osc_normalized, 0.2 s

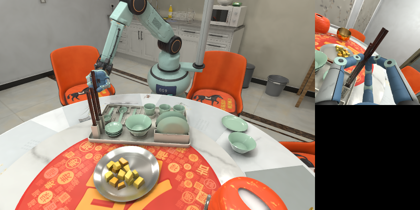R 568 -225 239, 96 27 2, 27 -96 0, 7, tips 0 -18 147, 6 6 144, -5 6 144. Base. Camera 1139 129 569, -83 -14 -54, -18 98 2

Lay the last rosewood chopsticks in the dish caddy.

[-0.001, -0.002, -0.129, 0.000, 0.000, 0.000, 1.00, 0.000, 0.000, 0.000, 0.000, 0.000, 0.000, 0.000, 0.000, 0.000, 0.000, 0.000, 0.000]
